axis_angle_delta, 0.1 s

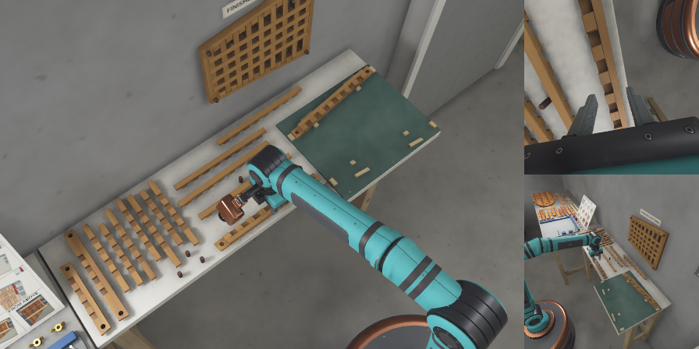R 700 1 59, 0 0 -100, -99 12 0, 44. Camera 268 433 1419, 33 -32 -89, -70 -71 -1

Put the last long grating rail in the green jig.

position: 0.1 0.0 -2.5
